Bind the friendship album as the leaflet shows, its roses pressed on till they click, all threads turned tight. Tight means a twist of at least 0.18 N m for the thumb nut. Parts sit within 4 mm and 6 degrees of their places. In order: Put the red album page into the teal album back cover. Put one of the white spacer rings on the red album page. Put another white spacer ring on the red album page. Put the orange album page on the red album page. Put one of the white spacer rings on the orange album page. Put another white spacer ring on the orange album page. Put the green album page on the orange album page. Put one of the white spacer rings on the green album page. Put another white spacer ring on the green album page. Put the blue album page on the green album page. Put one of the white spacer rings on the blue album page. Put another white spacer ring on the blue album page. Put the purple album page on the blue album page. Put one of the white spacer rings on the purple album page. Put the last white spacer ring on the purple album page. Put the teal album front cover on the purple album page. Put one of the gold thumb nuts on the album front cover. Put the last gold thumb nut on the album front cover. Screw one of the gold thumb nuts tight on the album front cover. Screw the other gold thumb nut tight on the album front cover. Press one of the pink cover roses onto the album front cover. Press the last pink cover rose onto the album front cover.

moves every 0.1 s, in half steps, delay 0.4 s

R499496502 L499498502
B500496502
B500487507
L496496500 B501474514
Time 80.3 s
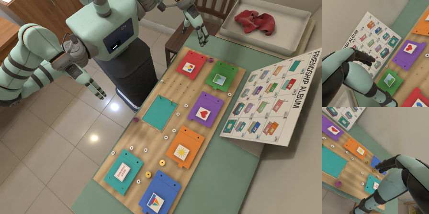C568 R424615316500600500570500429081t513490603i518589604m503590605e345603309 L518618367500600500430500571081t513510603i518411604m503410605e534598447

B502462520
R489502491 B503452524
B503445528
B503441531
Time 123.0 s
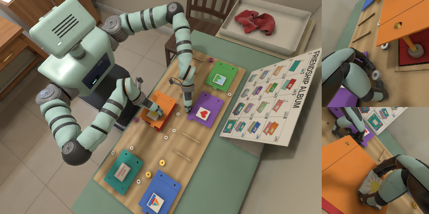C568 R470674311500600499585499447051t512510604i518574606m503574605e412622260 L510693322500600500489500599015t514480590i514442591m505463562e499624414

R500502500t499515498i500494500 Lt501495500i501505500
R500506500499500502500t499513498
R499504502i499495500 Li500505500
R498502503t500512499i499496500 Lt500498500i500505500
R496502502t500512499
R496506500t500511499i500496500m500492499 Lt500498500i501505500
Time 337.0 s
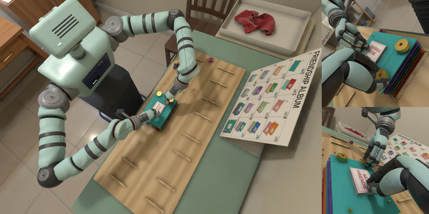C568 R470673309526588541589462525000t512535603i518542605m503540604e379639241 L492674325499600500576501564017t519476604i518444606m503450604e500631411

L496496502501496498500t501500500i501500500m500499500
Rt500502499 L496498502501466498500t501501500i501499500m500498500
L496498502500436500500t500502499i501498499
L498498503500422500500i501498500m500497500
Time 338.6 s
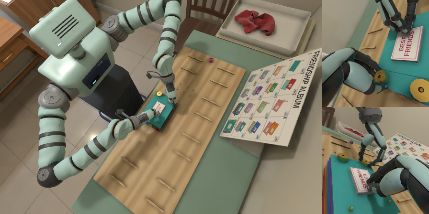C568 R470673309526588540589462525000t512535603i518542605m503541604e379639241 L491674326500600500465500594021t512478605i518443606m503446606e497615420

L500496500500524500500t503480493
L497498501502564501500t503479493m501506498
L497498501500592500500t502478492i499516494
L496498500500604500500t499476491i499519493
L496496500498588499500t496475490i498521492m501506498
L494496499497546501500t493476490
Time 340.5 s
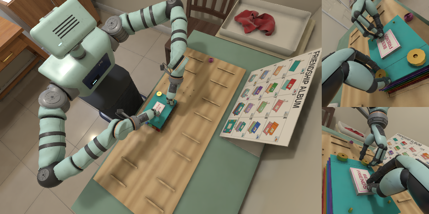C568 R470673309526588540589462525000t512535603i518542605m503540604e379639241 L491675326500600500522500598018t523476604i516441606m502450605e499623420

L499498502499418497500t493495500i501505500m502499500
L499496502499434497500i500505500m502499501
L500494500499466497500t499500500m500499500
Lt501492498i500507498m500504499
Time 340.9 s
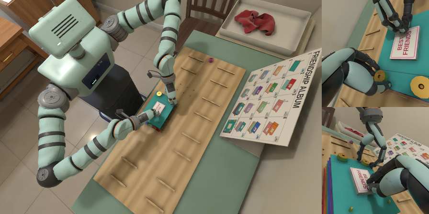C568 R470673309526588540589462525000t512535603i518542605m503541605e379639241 L491675326499600501462499593032t518482604i517436605m502439605e496613420

Lt502485495i500511497m500507498
Lt501487497i500508498m500505499
L499496502
L499496502500506500500t500485496i499510498m500502500
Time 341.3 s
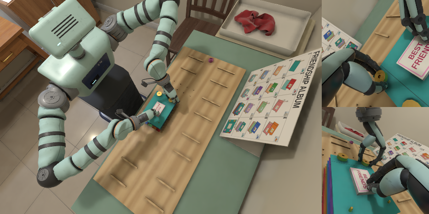C568 R470673309526588540589462525000t512535603i518542605m503541605e379639241 L491674326500600500430500572025t513479605i517442605m503440605e495608412

Rt501502500 L499498502500542500500t501482495i499512497m500503499
L499498502502582501500t501480493i499514496m500504499
L501498503500600500500t501478492i499515495m501506498
L503496499497602501500t499477491i499517494e514554529
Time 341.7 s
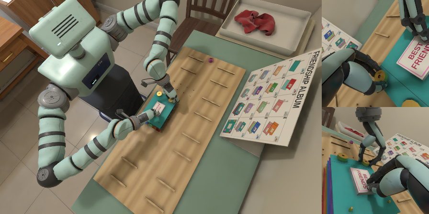C568 R470673309526588540589462525000t512535603i518542605m503541605e379639241 L491674326500600500431500572020t513477604i518443605m503444604e494608412

L501496498497568501500t496478491
L498496499496526502500
Rt501503499 Lt494477491
L496496500500502500500
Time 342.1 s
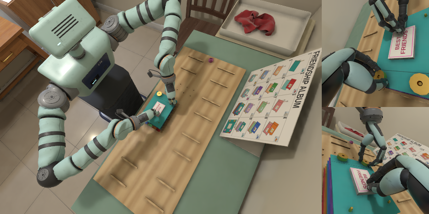C568 R470673309526588540589462525000t512535604i518542605m503541605e379639241 L491675326501600502484499599018t519475604i517443605m503445604e496613420

hold
Lt494480493i501516495m500503499
R495494501 Lt497492497i501507498m500501499
R492484498 L496494500500498500500t500501500i500499500m500499500
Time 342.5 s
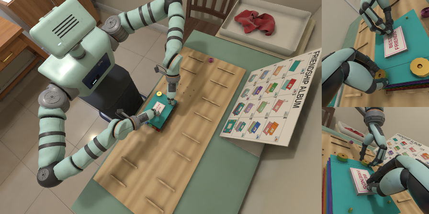C568 R470673309526588540589462525000t512535604i518542605m503540604e379639241 L491674326500600500505500600017t519475604i516443605m504447604e497619422

R485480489492490502500t500498500i500502501m500504501 L496494500500466500500t500501500
R473482478484480504500t500486501i500514502m500513501 L495492501500426500500t500502500i500498500m500498500
R467488472481478505500t500477501i502522501m499521501e480464498 L499480506500434500500t500501500i500498500m500497500
R466496471481476505500t500478500i500521500m500522500 L506468510498470499500i500499500m500499500
R466500471478474506500i500516498 L526476531501490498500t499507500i500494500m500493501
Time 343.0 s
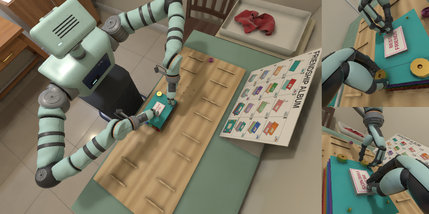C568 R469671308525588540589463526000t512535604i518542605m503541605e378638241 L491674326500600500500500600020t519476604i516442605m503446604e497618422

R466504471478474506500t500494500i499507498 L548492557500492500500t496510500i501492500m500491501
R467504472478474506500 L558502572500492500500t495509500i501494500m500491501
R466504471478474506500t501500500 L560508576500490500500
R466504471478474506500t501501500 L559510575500490500500i501500500m500497500
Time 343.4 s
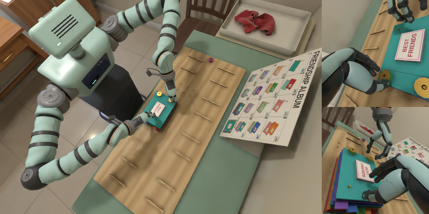C568 R462670301515594530584472546035t512515604i519562607m503562606e373630241 L492670328500600500465500594023t519478604i516440605m503444604e495612421

R469504473477474508500 L560510573501490498500t498501500
R475502479477474508500 L560510573501490498500t499501500
R482502487478476506500 L560512573500490500500
R490500494484484504500 L560512573502490501500
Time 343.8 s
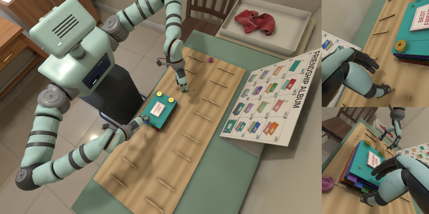C568 R454672294507598516574484566043t512511604i518567606m503567606e369629240 L506671343500600500458500591041t514487604i517433605m503434605e493614436

L559510575502490501500
R498496499499498502500 L560510573501488498500
L560510573501488498500
L558510572500490500500
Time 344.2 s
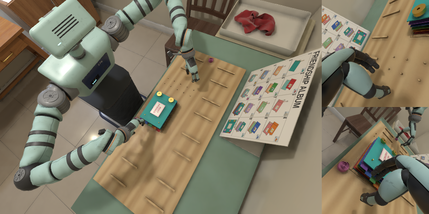C568 R449673290501600501561498580042t513512604i518567606m503567606e369628240 L520674359500600500452500587042t513488604i518433605m503433605e488616449

R499498502 L558510572501490498500
L555508568501490498500
L551506564500490500500e499502502
L540506551501490498500e501500498
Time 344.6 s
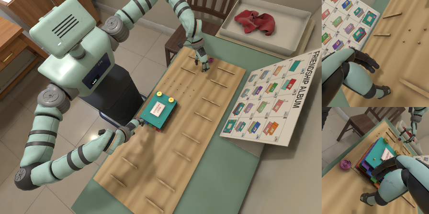C568 R449672289500600500559500581042t513512604i518567606m503567606e370628241 L534677376499600500444500583042t513488604i518433605m503433605e484618457

L529502535501490498500
L514500520500492500500
hold
hold
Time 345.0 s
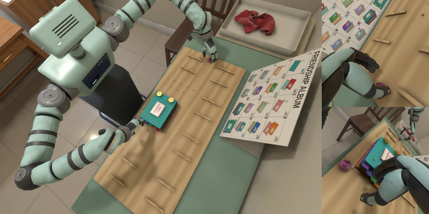C568 R449673289500600500559500581042t513512604i518567606m503567606e370628241 L546680390500600500438500579042t513488604i518433605m503433605e482619460

hold
hold
L498496499
R497498501
L497496498
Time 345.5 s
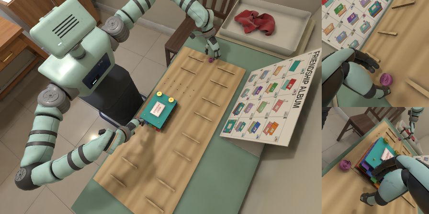C568 R449673289500600500559500581042t513512604i518567606m503567606e370628241 L549681394500600500435500576042t513488604i518433605m503433605e482619460

R497498501
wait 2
L502508497
L505522496
L505524496
L501520498
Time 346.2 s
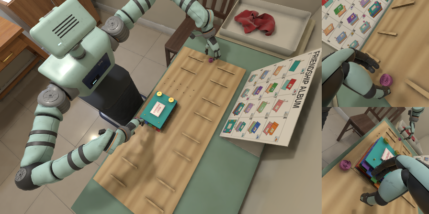C568 R449673290500600500559500581042t513512604i518567606m503567606e370628241 L549681394500600500435500576042t513488604i518433605m503433605e482619460

L498514499
L498508499501500498500
hold
hold
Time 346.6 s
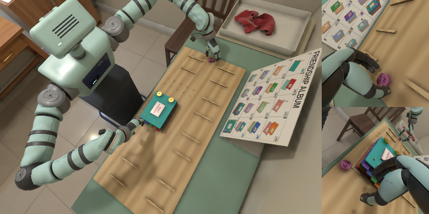C568 R449673290500600500559500581042t513512604i518567606m503567606e370628241 L550685393500600500435500576042t513488604i518433605m503433605e483621458

hold
Lt500495500i500505500m500505500
hold
Lt500495500i500505500
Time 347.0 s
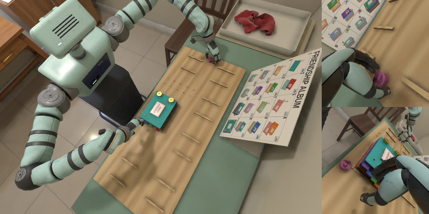C568 R449673290500600500559500581042t513512604i518567606m503567606e370628241 L550688393500600500435500576042t513488604i518433605m503433605e484621458

Lt500496500i500506500m500505500
Lt500496500i500506500m500505500
Li500506500
Lt499496500i500506500m500505500
Lt499496500i500506500m500505500
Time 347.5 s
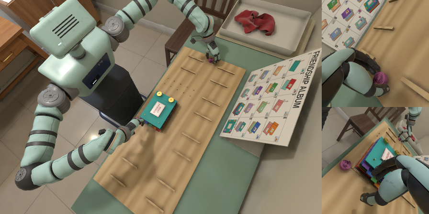C568 R449673290500600500559500581042t513512604i518567606m503567606e370628241 L550688393500600500435500576033t513483604i518438606m503438605e484621458

Lt500501500i500501500
Lt501495499i500505499m500501500
Lt502483495i499510496m500503498
Lt502473491i499516494m500506497
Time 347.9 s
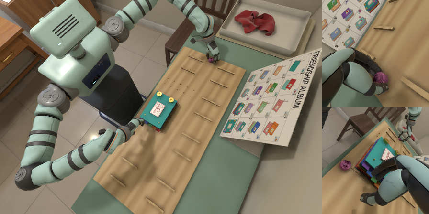C568 R449673290500600500559500581042t513512604i518567606m503567606e370628241 L550688393500600500435500576024t513481605i518445606m503444605e484621458

L492488493t502472490i499517493m501508496
L482474483t502481495i500512496m501506498
L468466463t502483495
L451468440t502482494
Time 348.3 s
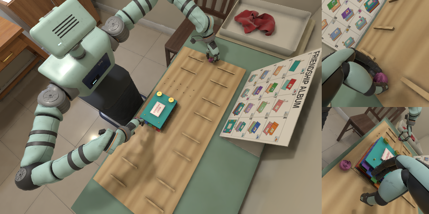C568 R449673290500600500559500581042t513512604i518567606m503567606e370628241 L550688393500600500435500576021t513479604i518447605m503445605e484621458

L441472425t502479493i498514495m500507497
L437476420t503476492i498515494m500508497
L437478420t503475491i498516494m500509497e520488465
L437478420
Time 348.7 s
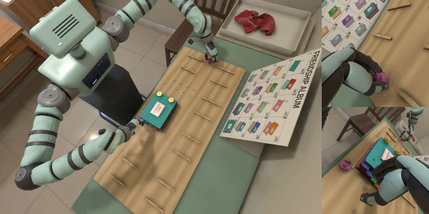C568 R449673290500600500559500581042t513512604i518567606m503567606e370628241 L544682384500600500435500576020t513478604i519447605m504444605e484619458

L435478419
L435478419
L436478422
L436476422
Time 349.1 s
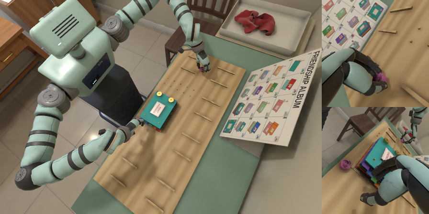C568 R449673289500600500559500581042t513512604i518567606m503567606e370628241 L532678369501600501435500576019t513478604i517447605m503445605e486618454

L437478420e521480427
L437478420
L435478419
L436480422
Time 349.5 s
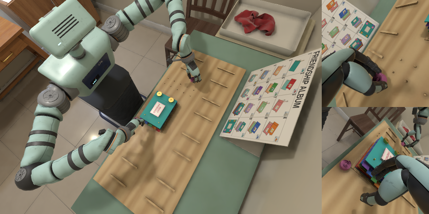C568 R449673289500600500559500581042t513512604i518567606m503567606e370628241 L518674351500600501435500576019t513478604i517447605m503445605e491615443

L436484422
L437488420
L435494419
L434498421
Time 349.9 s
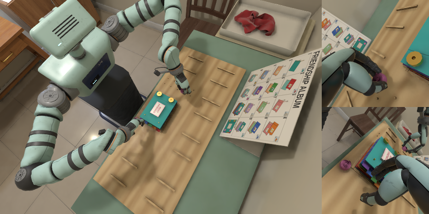C568 R449673289500600500559500581042t513512604i518567606m503567606e370628241 L504670333500600501435500576019t513478604i517447605m503445605e494611426

L440500424
L445502432e477496415
L454502444
L465500460
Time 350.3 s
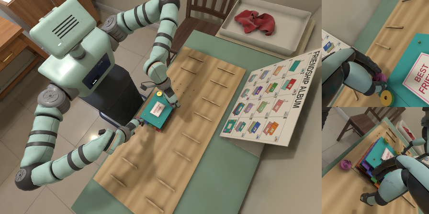C568 R449673289500600500559500581042t513512604i518567606m503567606e370628241 L490668315500600501435499576019t513478604i517447605m503445605e494608406

L480498479
L492496493t501479493i500515495
Lt501484495i501512496m501506497
hold
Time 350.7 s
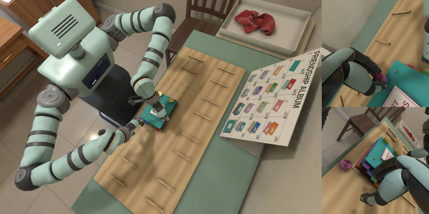C568 R449673289500600500559500581042t513512604i518567606m503567606e370628241 L478669300500600501435499576019t513478604i517447605m503445605e489606388

Lt501483495
Li499511496
hold
L501498505
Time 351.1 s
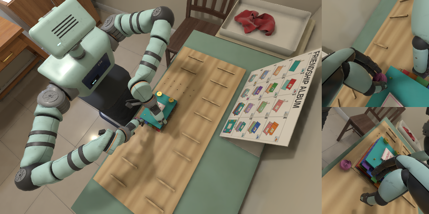C568 R449673289500600500559500581042t513512604i518567606m503567606e370628241 L477669298500600500435500576020t512478604i518447605m503444605e488606384

hold
L500496504
hold
hold
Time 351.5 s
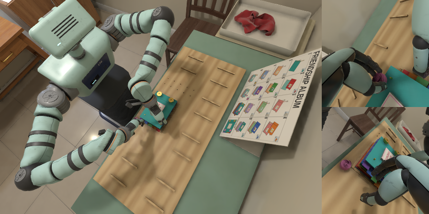C568 R449673289500600500559500581042t513512604i518567606m503567606e370628241 L477669298500600500435500576020t512478604i518448605m503444605e488607384

R491504488 L488504493
R482512476 L479512484
R481514473 L484512488t503482495
R483510477 L492508498
R491504488 L498508503
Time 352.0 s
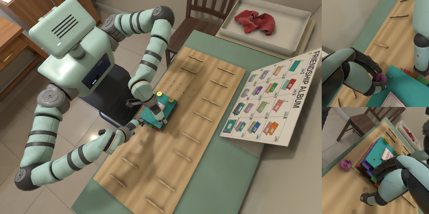C568 R449673289500600500559500581042t513512604i518567606m503567606e370628241 L477669299500600500435500576020t512478604i518448605m503444605e488607385

L500508504
L501508503
L499506502
L499508502t503479493i499512496m500507498
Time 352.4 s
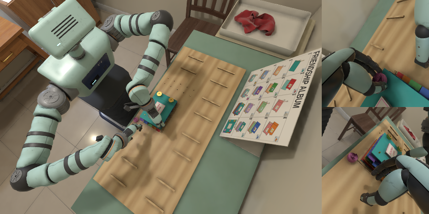C568 R445676283500600500559500581042t513512604i518567606m503567606e365629240 L474672296500600501435500576020t512478604i518448605m503444605e487608381

L501512503t504477492i499514495m500508497
L501512503t504475491i499515494m500509497
L501514503
hold
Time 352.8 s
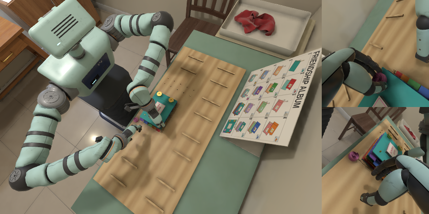C568 R445676283500600500559500581042t513512604i518567606m503567606e364629240 L474674296501600500435500576019t512478604i518448605m503445604e487609380

hold
hold
hold
hold
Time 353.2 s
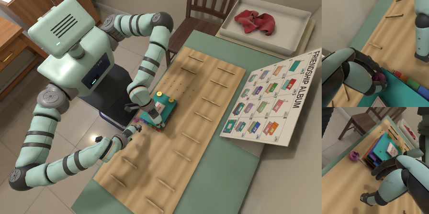C568 R445676283500600500559500581042t513512604i518567606m503567606e364629240 L474675296500600500435500576017t514477604i519449605m503445604e487610380

R502496504
hold
hold
hold
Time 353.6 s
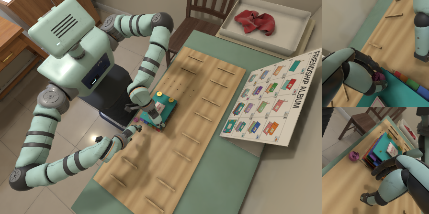C568 R445676283500600500559500581042t513512604i518567606m503567606e364629240 L474675296500600500435500576017t514477604i519449604m502445604e487610380

hold
Lt501476491
L501504505t500487497i499507498m501505499
L501500505t501500500i500501500m500501500
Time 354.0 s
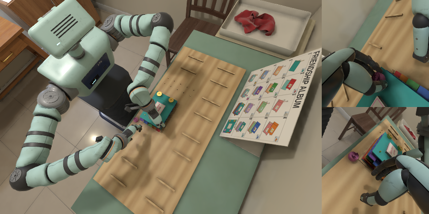C568 R445676283500600500559500581042t513512604i518567606m503567606e365629240 L474675296500600500435500576017t514477604i519449604m502445604e487610380

L500496504t500501500i500499500m500499500
L500494504t500501500i500499500m500498500
L500492504t500501500i500498500m500498500
Lt500502500i500498500m500497500
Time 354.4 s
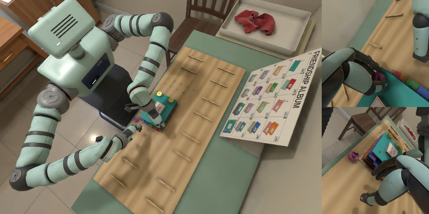C568 R445676283500600500559500581042t513512604i518567606m503567606e365629240 L474675296500600500435500576018t514477604i519449605m503445604e487610380

L501486507t499508500i500489500m500492500
L504470516t499507500i499487500
R498494512 L516464537t499505500i498488500m501495501
R492492530 L529472562500502500500i498496500
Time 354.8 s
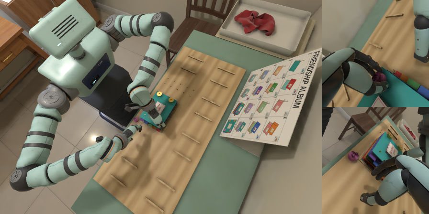C568 R445676283500600500559500581042t513512604i518567606m503567606e365629240 L474674296500600500435500576022t515480604i520447605m503443604e487609381

R489488551 L535482580500504500500t499504500i499497500m501497500
R485482570 L540488587t499509500i500493500m500491500
R481488574e521488503 L541490590502504501500
R482500568501500498500 L539492589
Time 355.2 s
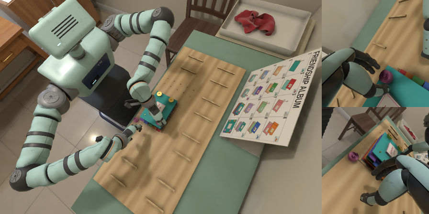C568 R445676284500600500559500581042t513512604i518567606m503567606e365629240 L476669300500600500435500576038t514486604i519435605m503435605e488606386

R487510550 L538492586502504501500t500503500
R495520525 L539492585i500499500
R498520508 L540492587500504500500
R496510502 L540492587e481508595
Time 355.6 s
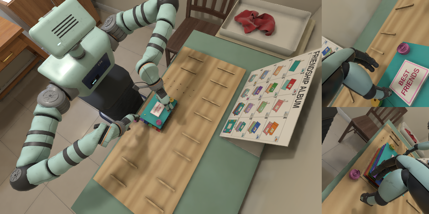C568 R442674299500600499559500581042t513512604i518567606m503567606e369626241 L486666320500600500438500578054t513494604i518427605m503427605e494606412

L539490585502502501500
L534490577502504501500
L528494564
L520494546503504499500
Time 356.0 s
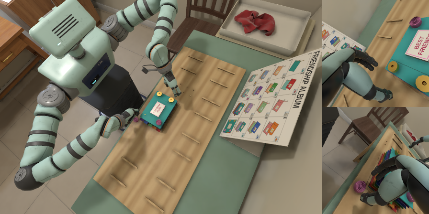C568 R441678304500600500559500581042t513512604i518567606m503567606e370628240 L495665339500600499440501580057t513496604i518426605m503426605e492608434

L510496527
L503496511
L499496502500500500500
hold
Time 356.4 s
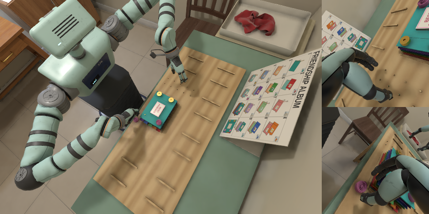C568 R441678304500600500559500581042t513512604i518567606m503567606e370628240 L502664354500600499442501581057t513496604i518426605m503426605e487610447

hold
hold
hold
R497498501 L498498499
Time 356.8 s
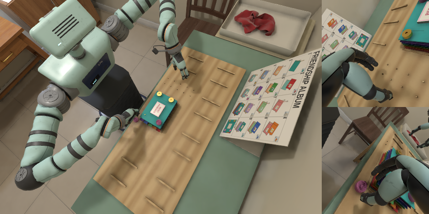C568 R441678304500600500559500581042t513512604i518567606m503567606e370628240 L503664357500600500443500582057t513496604i518426605m503426605e485611451

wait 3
R500514504
R501530510
R501534510
R500530504
